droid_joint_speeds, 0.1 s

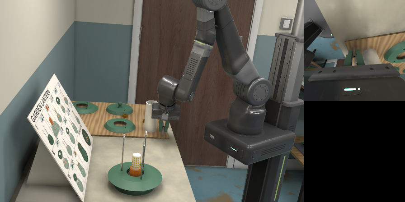R joints 13 43 122 -41 30 -30, 342 -189 855, -21 -29 -93, 82 -57 0, 12. Torso joints 483. Base. Camera 1223 917 1478, -56 -76 -34, -82 56 9

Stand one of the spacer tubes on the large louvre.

[-0.07, -0.42, -0.07, 0.54, 0.39, -0.55, 0.94, 0.001, 0.000, 0.000, 0.00]
